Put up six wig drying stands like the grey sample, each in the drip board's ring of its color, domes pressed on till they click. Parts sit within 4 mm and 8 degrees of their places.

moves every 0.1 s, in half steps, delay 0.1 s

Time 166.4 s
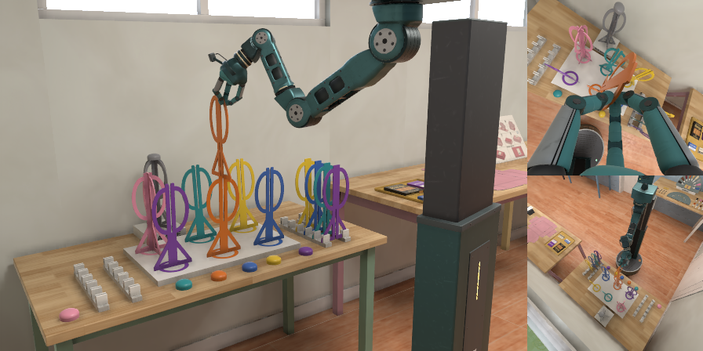C513 R462528667466581548582500557000t500489652i506503651m494503650e526535624

R500586500t502529480i475477475m520486484
R500600500t502529480i475477475m520486484
R502608499t502529479i475477474m520486484
R502604499t502529479i475477474m520486484
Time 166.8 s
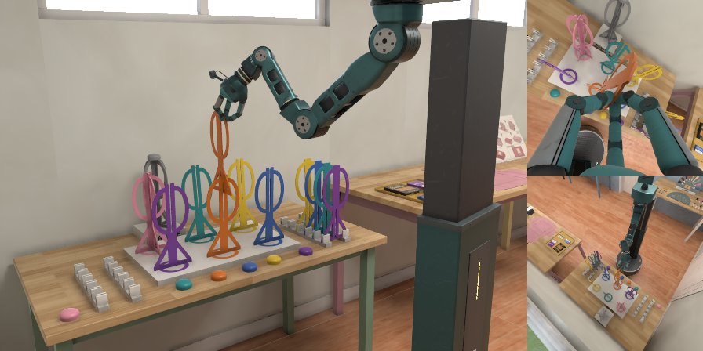C513 R462546667467581548582500557000t500489652i506503651m494503650e534546618

R500596500t502529479i475477474m520486484
R500582500t502529479i475477474m520486484
R500560500t502529479i475477474m520486484
R500542500t502529479i475477474m520486484
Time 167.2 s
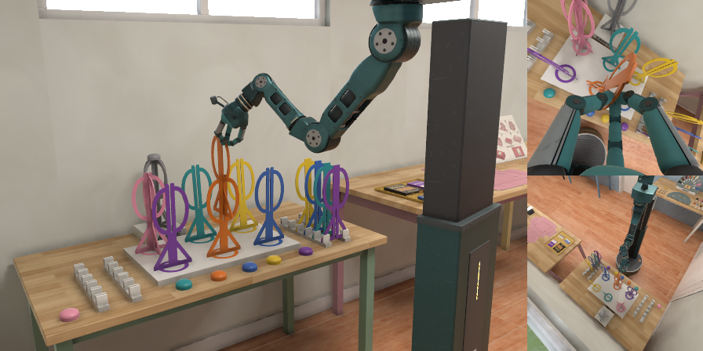C513 R462565667467581548582500557000t500489652i506503651m494503650e539553613

R500528500t502529479i475477474m520486484
R502522499t502529479i475477474m520486484
R502516499t502529479i476477475m519486484
Rt502529479i477477476m519486484
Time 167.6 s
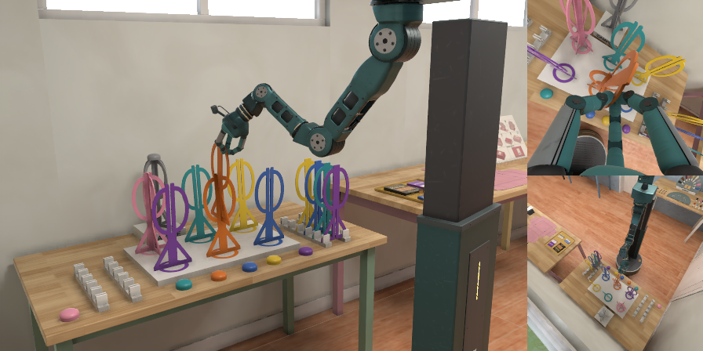C513 R462569667466580549582500557000t500489652i505503651m494503650e541554612

R498514501t502529479i477477476m519486484
Rt502529479i477477476m519486485
R498510501t502529479i476477476m519486485
R498500501t502529479i477477476m519486485
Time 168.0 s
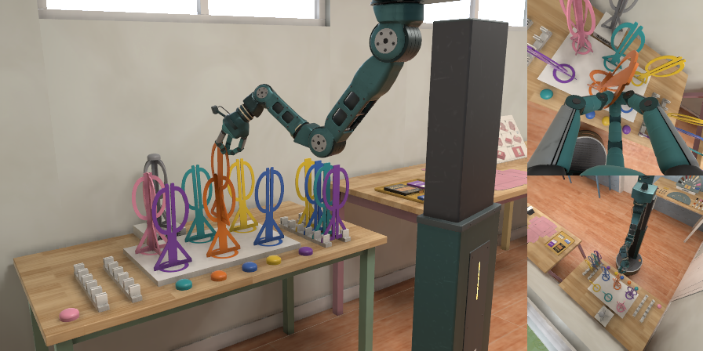C513 R462569667465580549582500557000t500489651i505503651m494503650e541554612

R498488501t502529479i477477476m519486485
R498478501t502529479i477477476m519486485
R498472501t502529479i477477476m519486485
R500480500t502529479i476477475m519486485
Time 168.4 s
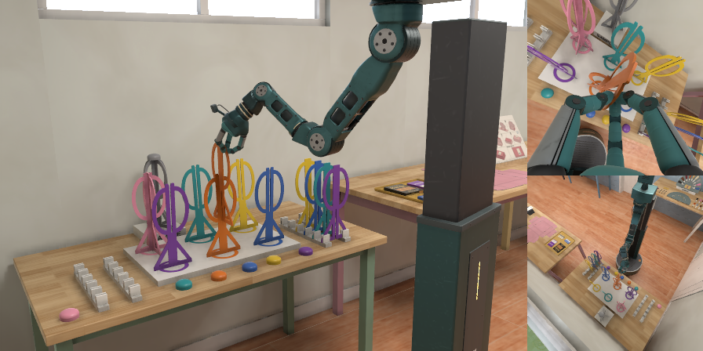C513 R462566667466581548582500557000t500489651i505503651m494503650e539553613

Rt502530479i477477476m519486485
R502498499t502530479i477477476m519486485
Rt502530479i477477476m519486485
R498500504t502530479i477477476m519486485
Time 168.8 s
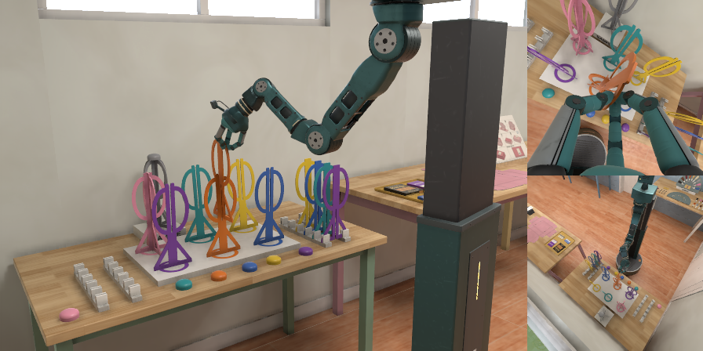C513 R462565667466581548582500557000t500489652i505503651m494503650e539552613

R494504512t502530479i477477476m519486485
R490508517498500501500t502530479i477477476m519486485
R491516512t502530479i477477476m519486485
R497522502t502530479i477477476m519486485
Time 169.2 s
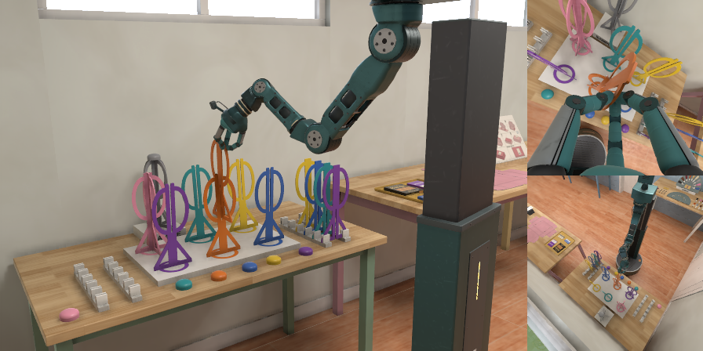C513 R460566669466581548582501557000t500489652i505503651m494503650e538551615

R500524497t502530479i477477476m518486485
R502520499t502530479i477477476m518486485
R500512500t502530479i477477477m518486486
Rt502530479i477477477m518486486
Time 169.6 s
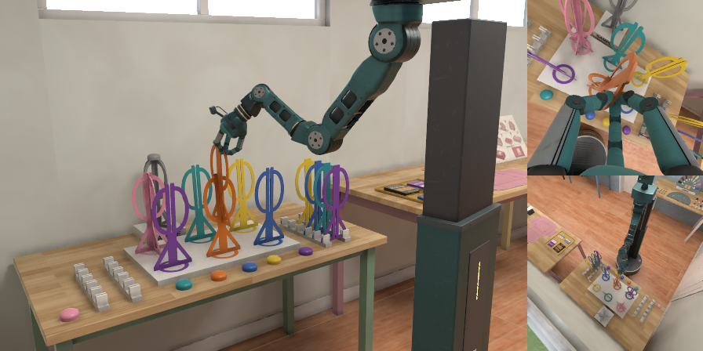C513 R460570669466581548582501557000t500489652i505503651m494503650e540553614

Rt502530479i477476477m518486486
Rt502530479i477476476m518486486
R502506499t502530479i476476475m518486486
R500528497t502530479i476476475m518486486
R502554496t502530479i477476476m518486486
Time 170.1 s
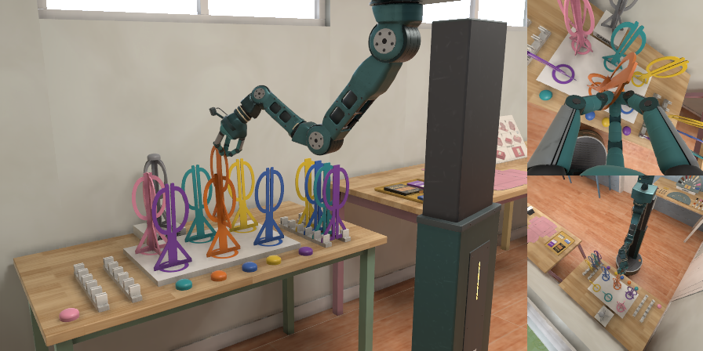C513 R460572669466581548582501557000t500489652i505503651m494503650e540553613

R502578496t502530479i477476476m518486486
R502588496t502530479i476476475m518486486
R502588496t502530479i476476475m518486486
R502574499t502530479i477476475m518486486
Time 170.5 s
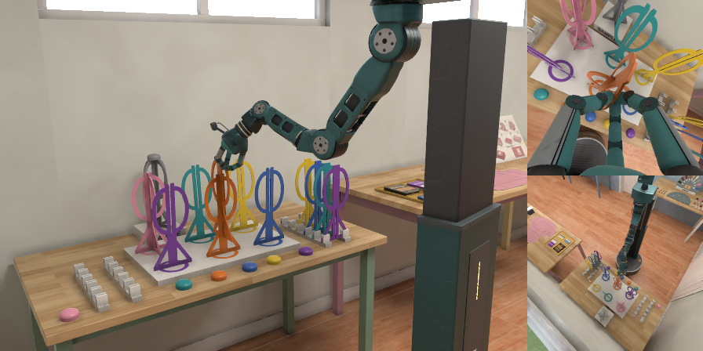C513 R461588669466581548582501557000t500489652i505503651m494503650e544557610

R502554499t502530479i477476476m518486486
R502536499t502530479i477476475m518486486
R502524499t502530479i477476475m518486486
R500516500t502530479i477476475m517486486
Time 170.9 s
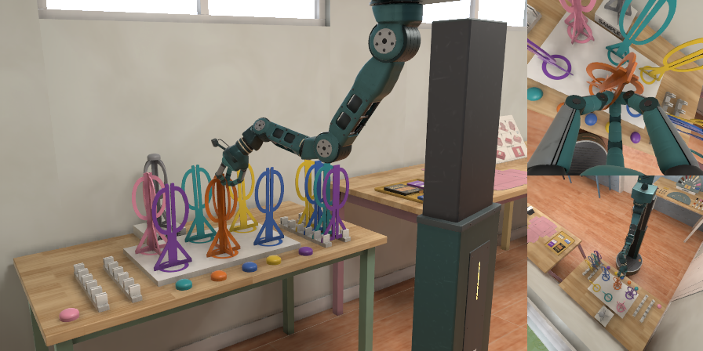C513 R461598668466581548582501557000t500489652i506503651m494503650e545558609

Rt502530478i477476475m517486486
Rt502530479i477476476m517486487
Rt502530479i477476476m517486487
Rt502530479i477476476m517486487
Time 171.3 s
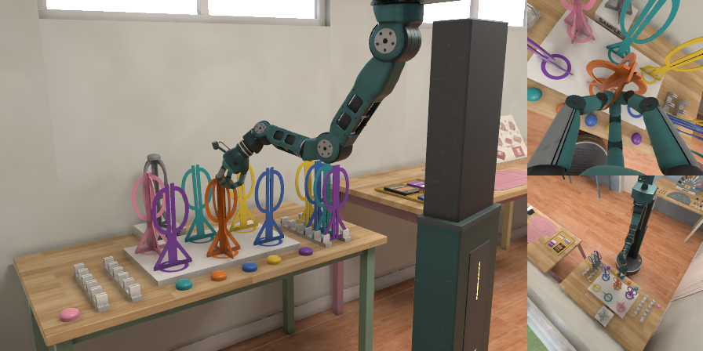C513 R461599668466581548582501557000t500489652i505503651m494503650e545558609

Rt501521487i482485485m512491492
R500502500t500505497i496496497m503498498
R500500500t500499500i501500500m499500500
Rt500499500m499501500
Rt500499500i501501500m498501500
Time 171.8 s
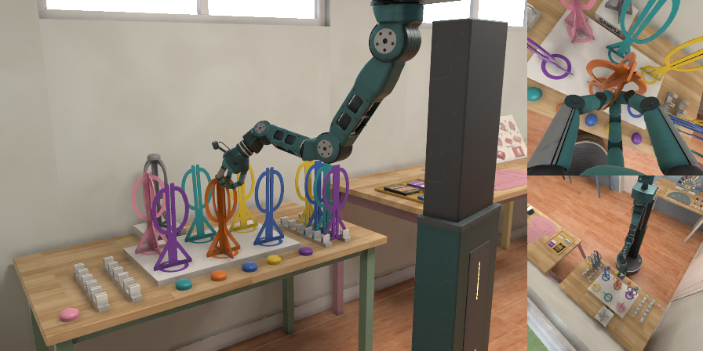C513 R461599668466581548582501557003t500487652i507504652m493504650e545558609

Rt500499500i502501500m498501500
Rt500494500i509505500m493504501
Rt500491499i512507500m491505501
Rt500494500i509505501
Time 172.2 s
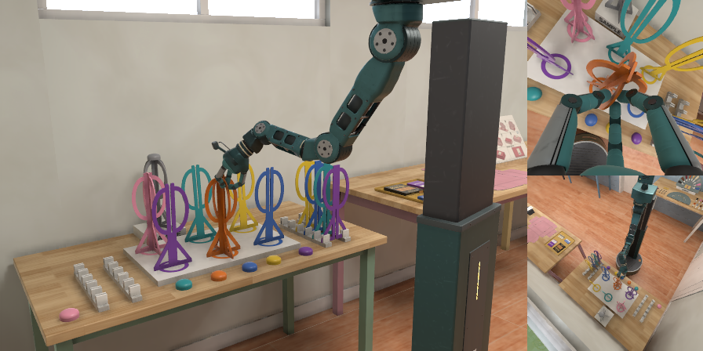C513 R461599668466581548582501557018t500480652i514508652m487508651e545558609

Rt500499500i504502501m496503501
R504488495
R511472484
R532464486499512498500
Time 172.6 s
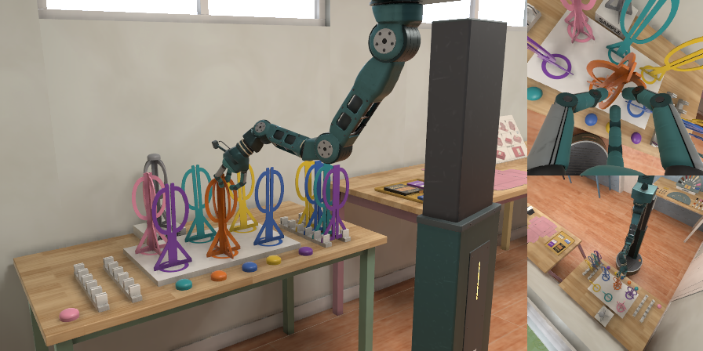C513 R462597667466581548582501557025t500479652i518510653m483510652e546559608

R559466499499528498500
R585478521496544498500
R605490544495556496500
R614500557496564495500
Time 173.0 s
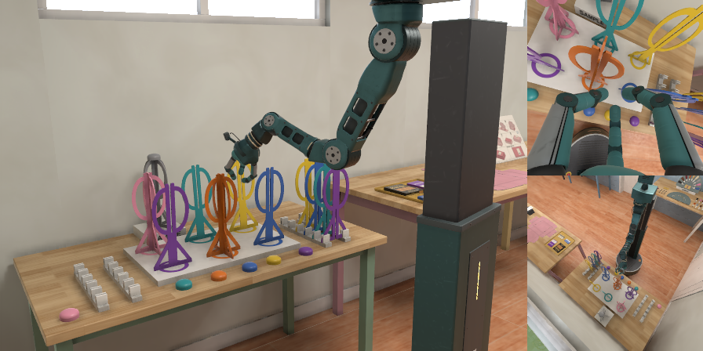C513 R478592671481583553595501532024t500479652i518510653m483510652e553563604

R618502559498568497500
R620502558500570497500
R619500556500568497500
R620500555500568497500
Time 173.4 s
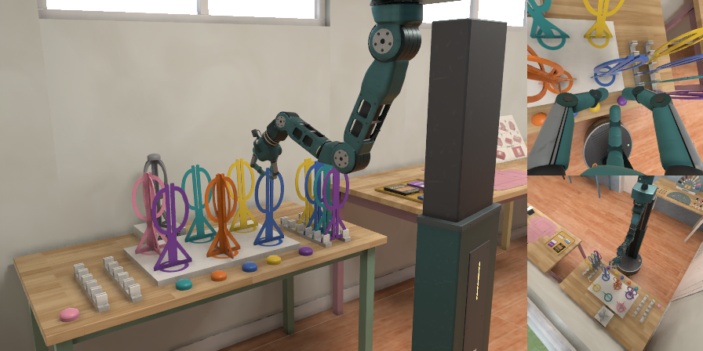C513 R503592683509584554599499485024t500479652i518510653m483510652e558565603

R623502556500568497500
R625502554503568498500
R624502553503568498500
R617502548503564498500
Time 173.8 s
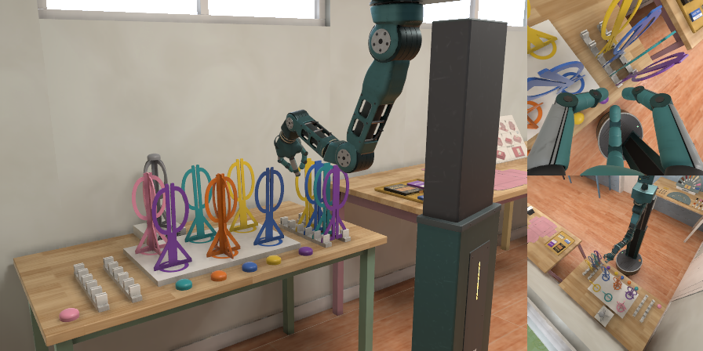C513 R529592693533583544581499441024t500479652i518510653m483510652e561565606

R605500542503558498500
R583502531503544498500
R557508523503528498500
R531508515503514498500
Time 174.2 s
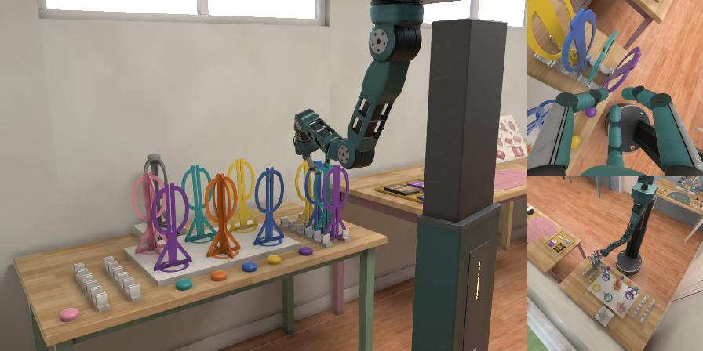C513 R547593700546582533558500418024t500479652i518510653m483510652e562563611

R512504506
hold
R499500498500500500500
hold
R500500500i499500500
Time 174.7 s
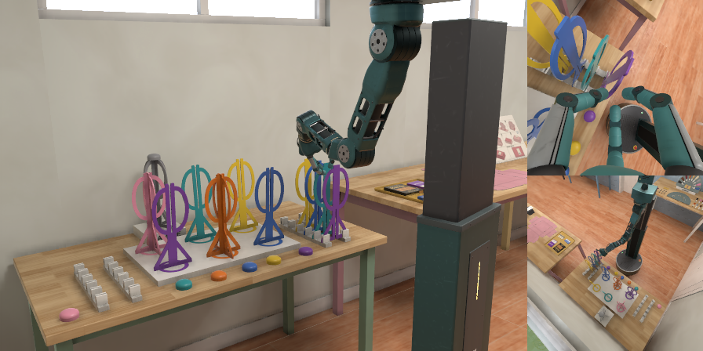C513 R549593700547582532556500417024t500479652i518510653m483510652e563563611

R507510502t500504500i496497500m503498500
R516526508
R520534510t500504500i495497500m504498500
R517530513t500504500i495497499m504498500
R510518507t500504500i495497499m504498500
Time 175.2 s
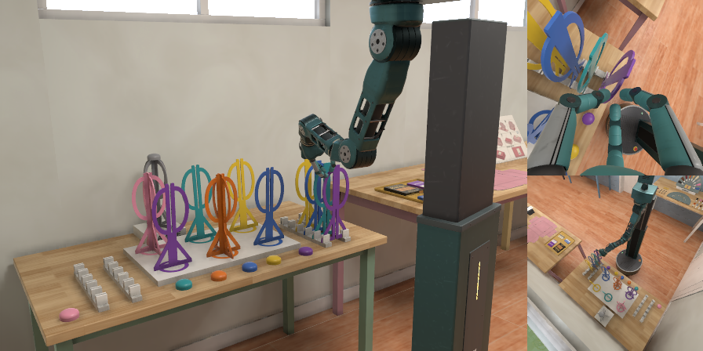C513 R552598702548582532556500417015t500484652i513508653m486508652e564563611

R505508504t500504500i496497500m504498500
Rt500504500i496498500m504498500
Rt500499500i496498500m504498500
Ri495497500m504498500
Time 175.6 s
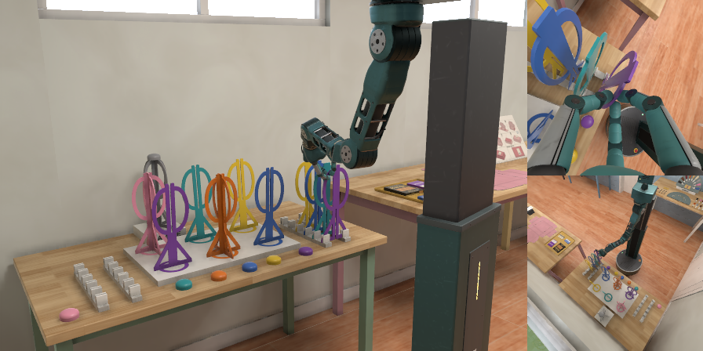C513 R553600703547582532556500417007t500487653i509505653m490506653e564563611

Ri495497500m499500500
Rt500513495i487492491m513493492
Rt500523488i476486480m524486481
Rt500528483i470483471m531482473
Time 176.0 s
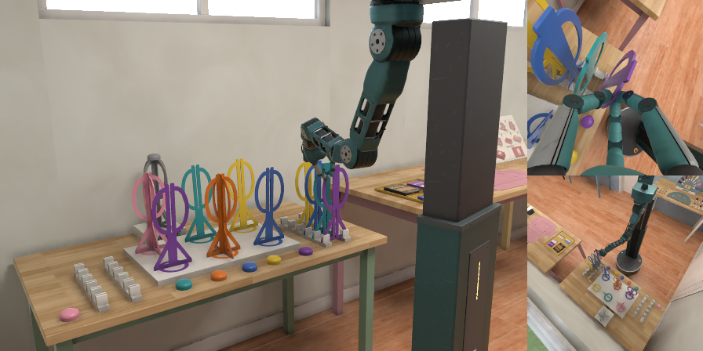C513 R553600703547582532556500417001t500488652i506503652m493504651e564563611

Rt500526483m529483474
Rt500526483i470483472
R500486500
R500464500i471483473
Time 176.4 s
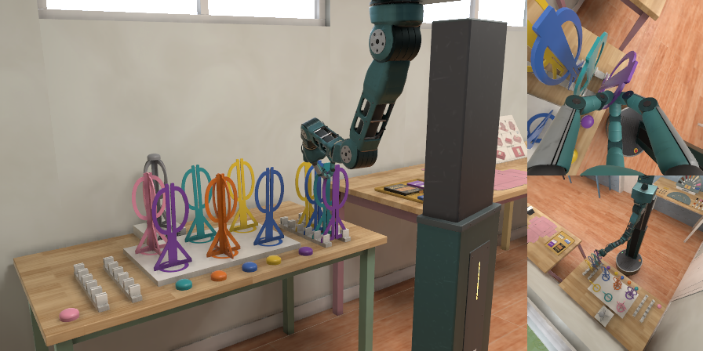C513 R553600703547582532556500417000t500489652i505503652m494503651e564563611

R497446500
R492440496500498500500
R473440483499492498500
R447442465500486497500
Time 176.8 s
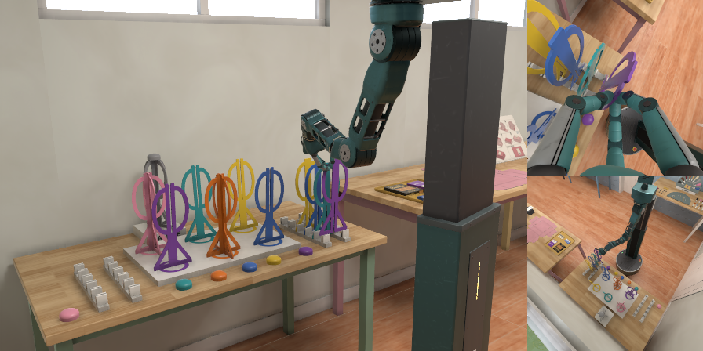C513 R552589702547582533557501418000t500489652i505503652m494503651e563563613

R424442447500480497500
R411440437500474497500
R407438432499472498500
R408438433499472498500
